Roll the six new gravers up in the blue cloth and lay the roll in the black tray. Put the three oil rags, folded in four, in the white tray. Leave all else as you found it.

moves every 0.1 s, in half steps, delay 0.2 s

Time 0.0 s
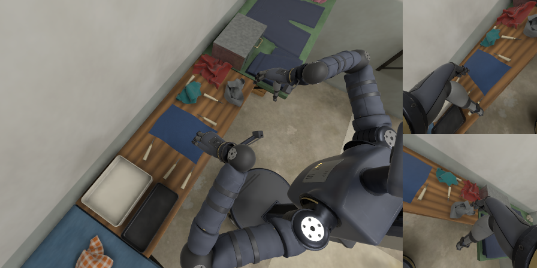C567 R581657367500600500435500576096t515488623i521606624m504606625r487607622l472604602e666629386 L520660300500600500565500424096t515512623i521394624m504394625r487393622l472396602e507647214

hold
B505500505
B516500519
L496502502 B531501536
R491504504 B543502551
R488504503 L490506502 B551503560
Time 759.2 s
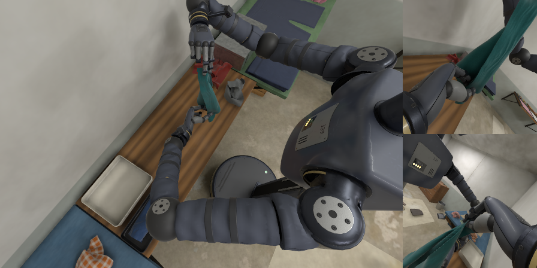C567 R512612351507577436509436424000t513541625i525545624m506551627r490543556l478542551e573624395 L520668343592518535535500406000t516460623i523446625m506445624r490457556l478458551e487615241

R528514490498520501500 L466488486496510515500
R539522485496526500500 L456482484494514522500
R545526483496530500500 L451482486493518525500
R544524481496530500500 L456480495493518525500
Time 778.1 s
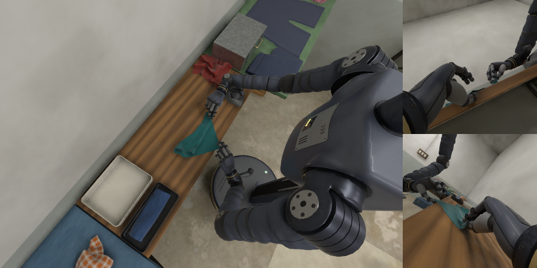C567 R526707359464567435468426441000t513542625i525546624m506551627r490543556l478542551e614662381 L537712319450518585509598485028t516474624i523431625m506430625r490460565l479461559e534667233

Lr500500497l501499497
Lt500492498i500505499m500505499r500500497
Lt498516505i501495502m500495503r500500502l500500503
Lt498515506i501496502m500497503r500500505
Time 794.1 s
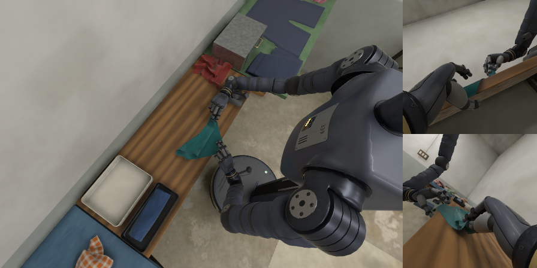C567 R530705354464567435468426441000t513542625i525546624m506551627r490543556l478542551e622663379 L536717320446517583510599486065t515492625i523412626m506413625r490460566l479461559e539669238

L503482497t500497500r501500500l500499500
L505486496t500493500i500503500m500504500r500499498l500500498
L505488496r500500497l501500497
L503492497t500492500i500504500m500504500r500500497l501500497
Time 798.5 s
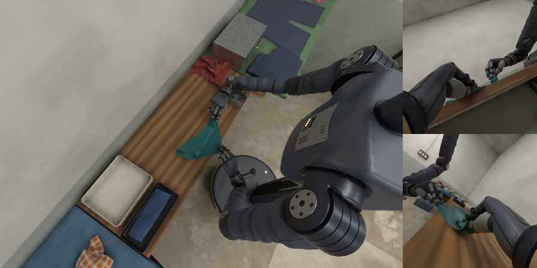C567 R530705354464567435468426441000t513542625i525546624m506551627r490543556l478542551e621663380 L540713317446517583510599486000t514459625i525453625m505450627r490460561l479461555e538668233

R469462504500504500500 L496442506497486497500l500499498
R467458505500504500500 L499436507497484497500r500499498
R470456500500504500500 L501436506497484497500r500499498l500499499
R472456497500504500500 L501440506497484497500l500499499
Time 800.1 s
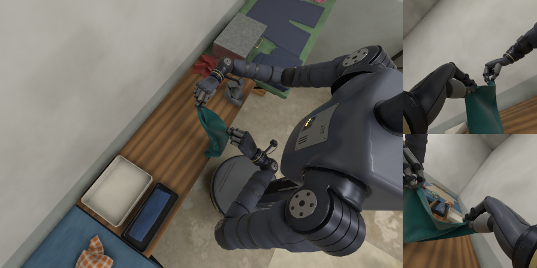C567 R508663348459569441461428443000t513542625i525546624m506551627r490543556l478542551e612656388 L540663321421531553526595483000t514458625i525452625m505450627r490457556l478458551e535666228

R487440490502502499500 L504440505499490498500e515510526
R490448491 L503448503499492498500
R494460492 L502460504499494498500
R497474493500502500500 L501474502500496500500
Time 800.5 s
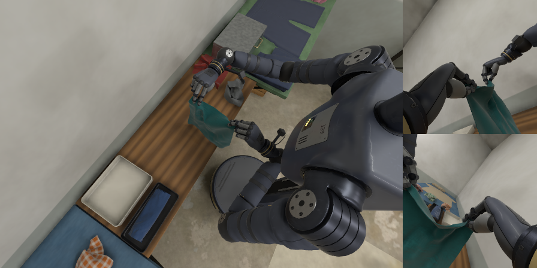C567 R505649346458570442459429443000t513542625i525546624m506551627r490543556l478542551e608653392 L540650322418533546530594485000t514458625i525452625m505450627r490457556l478458551e539669233

R498488496e498490510
R500496500e499492507
L500500500
hold
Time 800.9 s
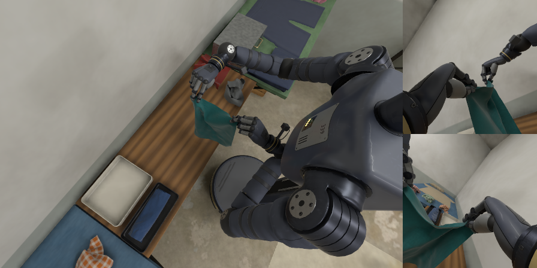C567 R505645345458571443459429443000t513542625i525546624m506551627r490543556l478542551e607651394 L540645322416534543530594485000t514458625i525452625m505450627r490457556l478458551e540669235

hold
hold
hold
hold
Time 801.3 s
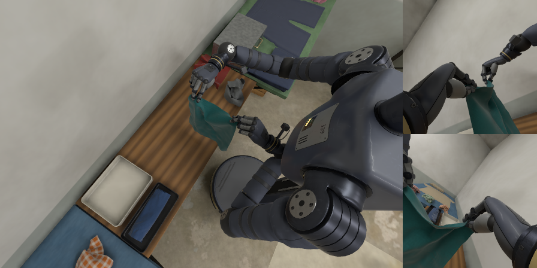C567 R505645345458570443459429443000t513542625i525546624m506551627r490543556l478542551e607651394 L540645323416534543530594485000t514458625i525452625m505450627r490457556l478458551e540669235

hold
hold
hold
hold
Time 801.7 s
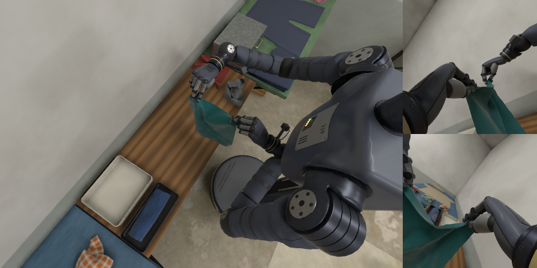C567 R505645345458570443459429443000t513542625i525546624m506551627r490543556l478542551e607651394 L540645323416534544530594485000t514458625i525452625m505450627r490457556l478458551e540669235

hold
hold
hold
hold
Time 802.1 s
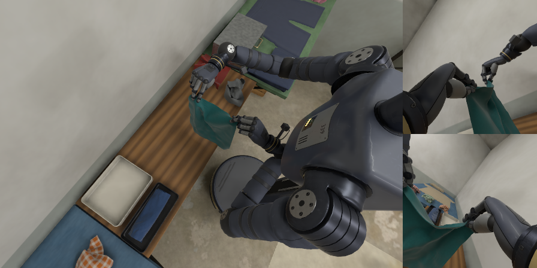C567 R505645345458570443459429443000t513542625i525546624m506551627r490543556l478542551e607651394 L540645323416534543530594485000t514458625i525452625m505450627r490457556l478458551e540669235

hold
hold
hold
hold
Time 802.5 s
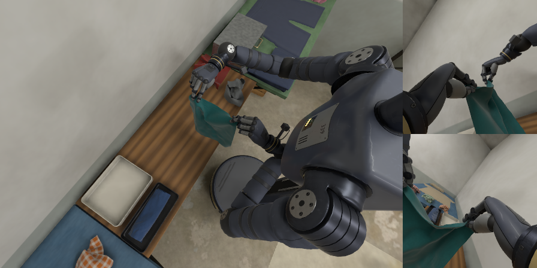C567 R505645345458570443459429443000t513542625i525546624m506551627r490543556l478542551e607651394 L540645323416534543530594485000t514458625i525452625m505450627r490457556l478458551e540669235

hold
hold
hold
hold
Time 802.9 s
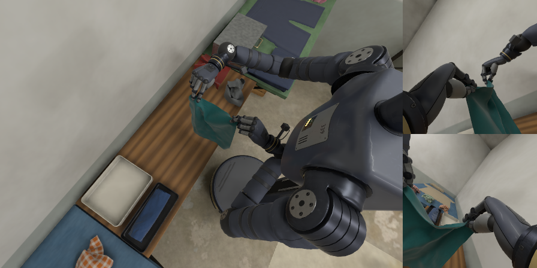C567 R505645345458570443459429443000t513542625i525546624m506551627r490543556l478542551e607651394 L540645323416534543530594485000t514458625i525452625m505450627r490457556l478458551e540669235

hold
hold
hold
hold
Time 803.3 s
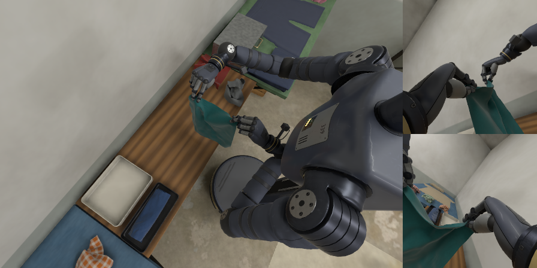C567 R505645345458570443459429443000t513542625i525546624m506551627r490543556l478542551e607651394 L540645323416534544530594485000t514458625i525452625m505450627r490457556l478458551e540669235

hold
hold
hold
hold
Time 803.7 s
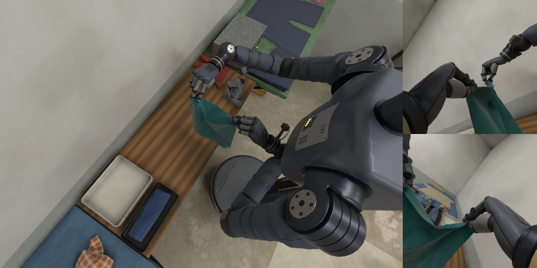C567 R505645345458570443459429443000t513542625i525546624m506551627r490543556l478542551e607651394 L540645323416534544530594485000t514458625i525452625m505450627r490457556l478458551e540669235

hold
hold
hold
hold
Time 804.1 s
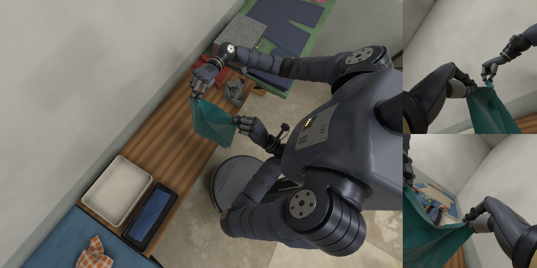C567 R505645345458570443459429443000t513542625i525546624m506551627r490543556l478542551e607651394 L540645323416534543530594485000t514458625i525452625m505450627r490457556l478458551e540669235

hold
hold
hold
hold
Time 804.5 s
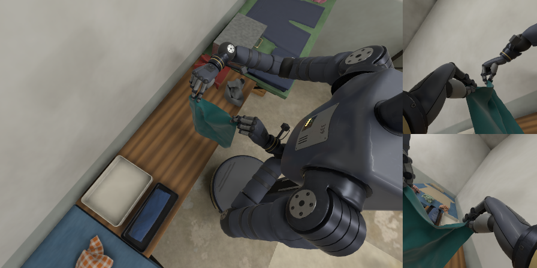C567 R505645345458570443459429443000t513542625i525546624m506551627r490543556l478542551e607651394 L540645323416534543530594485000t514458625i525452625m505450627r490457556l478458551e540669235

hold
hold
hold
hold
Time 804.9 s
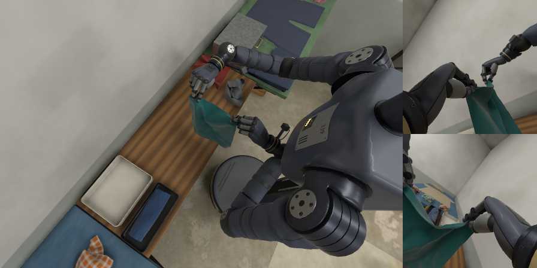C567 R505645345458570443459429443000t513542625i525546624m506551627r490543556l478542551e607651394 L540645323416534543530594485000t514458625i525452625m505450627r490457556l478458551e540669235

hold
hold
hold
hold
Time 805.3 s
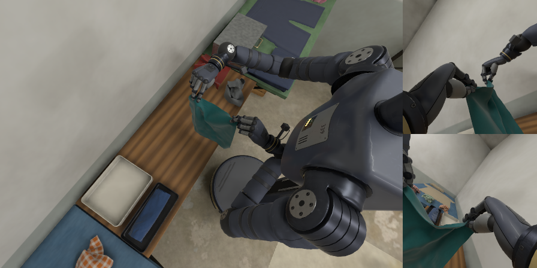C567 R505645345458570443459429443000t513542625i525546624m506551627r490543556l478542551e607651394 L540645323416534544530594485000t514458625i525452625m505450627r490457556l478458551e540669235

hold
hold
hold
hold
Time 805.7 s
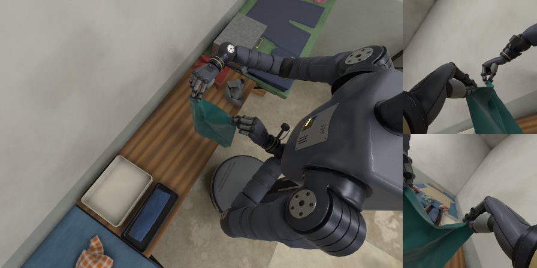C567 R505645345458570443459429443000t513542625i525546624m506551627r490543556l478542551e607651394 L540645323416534544530594485000t514458625i525452625m505450627r490457556l478458551e540669235

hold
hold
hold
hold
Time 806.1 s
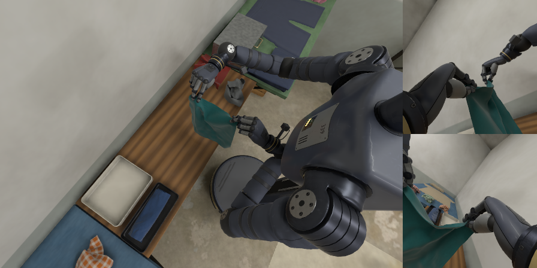C567 R505645345458570443459429443000t513542625i525546624m506551627r490543556l478542551e607651394 L540645323416534543530594485000t514458625i525452625m505450627r490457556l478458551e540669235

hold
R501502506 L503502507500498500500
R500504515 L507506512
R501506523 L510510518
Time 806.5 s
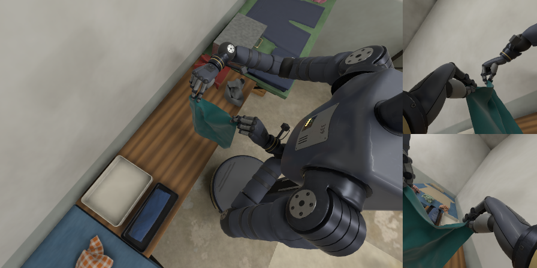C567 R505645345458570443459429443000t513542625i525546624m506551627r490543556l478542551e607651394 L541645323416534543530594485000t514458625i525452625m505450627r490457556l478458551e540669236

R501506528 L510510524500498500500
R501508532 L511512526
R502508534 L514512527e528508519
R502508534 L514514527499498498500e538512512
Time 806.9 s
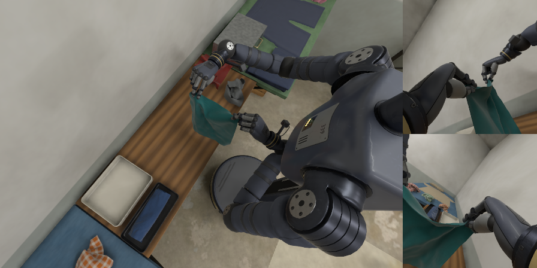C567 R505646351458570443459429443000t513542625i525546624m506551627r490543556l478542551e608650395 L543648328416534542530594486000t514458625i525452625m505450627r490457556l478458551e543671240

R503508532 L513514525e535508515
R502508530 L512512523500498500500
R500508526 L509510522
R500506520502500499500 L507508517
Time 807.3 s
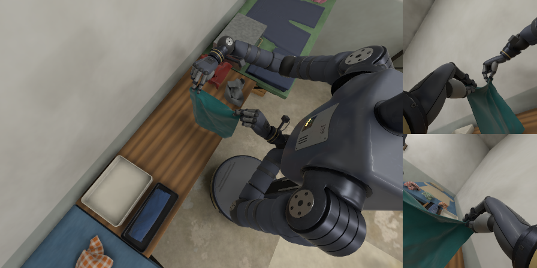C567 R505648359458570443459429443000t513542625i525546624m506551627r490543556l478542551e609650395 L546651334415534540531594486000t514458625i525451625m505450627r490457556l478458551e550672244

R501504513 L505506511
R501502506 L504502505
R501500502
hold
